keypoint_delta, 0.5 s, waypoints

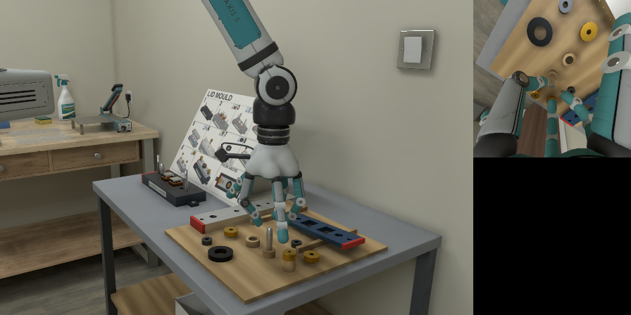R 69 322 760, 0 100 0, 92 0 40, 34, tips 0 -25 146, 113 -37 129, 15 20 146, -15 21 146, -113 -37 129. Base. Camera 413, 0 26 97, 100 -1 0

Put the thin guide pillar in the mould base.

R498499501496501499504501502t500500500i500500500m500500500r500500500l500500500 B500500500
